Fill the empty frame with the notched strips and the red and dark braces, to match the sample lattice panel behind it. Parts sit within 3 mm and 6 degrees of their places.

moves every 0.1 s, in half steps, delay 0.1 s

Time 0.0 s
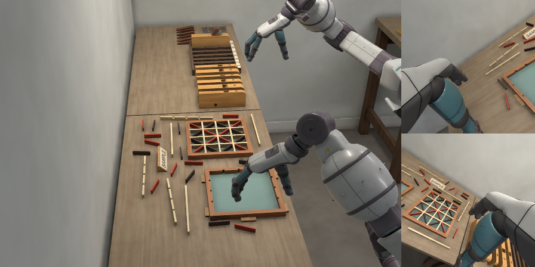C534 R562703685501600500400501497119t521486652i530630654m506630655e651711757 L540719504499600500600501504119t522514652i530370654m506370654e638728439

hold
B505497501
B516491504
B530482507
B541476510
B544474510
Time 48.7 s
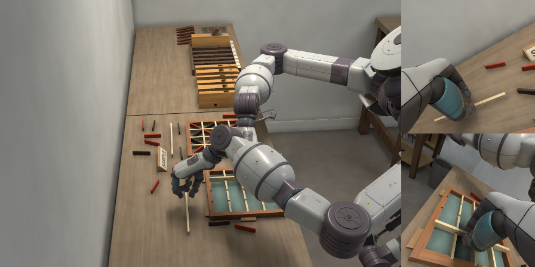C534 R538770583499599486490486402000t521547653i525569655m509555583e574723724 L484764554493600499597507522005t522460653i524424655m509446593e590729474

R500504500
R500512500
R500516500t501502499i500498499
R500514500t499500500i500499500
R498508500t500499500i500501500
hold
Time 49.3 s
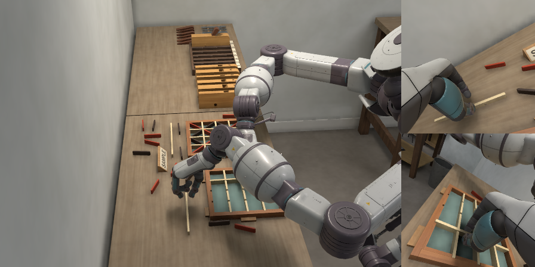C534 R538773583499599486490486402000t521546653i524570655m509555583e574725724 L484764554493600499597507522005t522460653i524424655m509446593e590729474

R500502500t500499500i500501500
Rt500498500i500502500
Rt500494500i499506500m500500501
Rt501492500m500500505
R500494500t501491501m500500503
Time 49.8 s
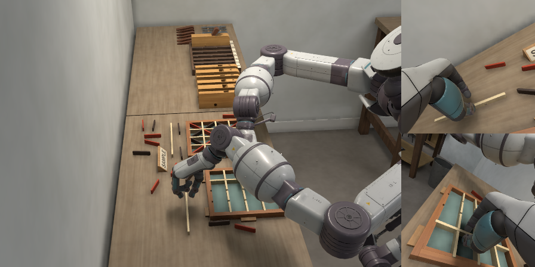C534 R538773583499599486490486402000t521544652i524574655m509555584e574725724 L484764554493600499597507522005t522460653i524424655m509446593e590729474

R500478500t501492501i500501500m500500503
R498462502500502500500t500496501m500500503
R494452505500504500500t500502500
R483452514500510500500t500504500m500500503e505470509
R467456528500520500500m500500504e512466519
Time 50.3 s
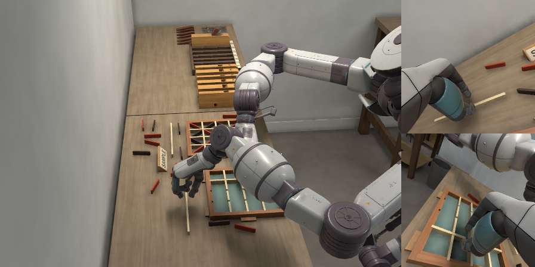C534 R537766584499599486488486402008t522537653i524576655m509554589e574722724 L484764554493600499597507522005t522460653i524424655m509446593e590729474

R452466542500530500500
R445484549502536500500
R442496553502538500500
R439500551502538500500
R438500553500540500500e519484522
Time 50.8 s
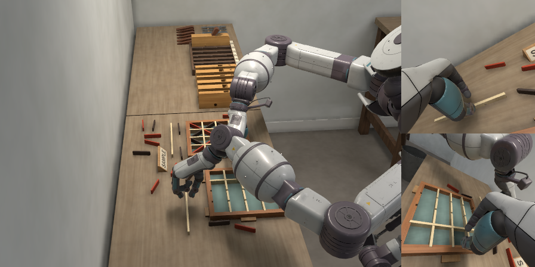C534 R525760595496599488461487409005t522540653i524576655m509554593e578716730 L484764554492600499597507522005t522460653i524424655m509446593e590729474

R437500552500540500500
R440498553502540500500
R440500553502538500500
R439500551502538500500
R437500551502540500500
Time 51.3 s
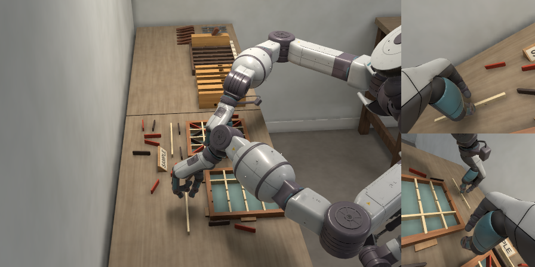C534 R509760609493599490432488427005t522540653i524576655m509554593e582714735 L484764554492600499597507522005t522460653i524424655m509446593e590729474

R439500551502540500500e502488502
R439500551502540500500
R439500551502540500500
R437500552502540500500
R437500551502538500500
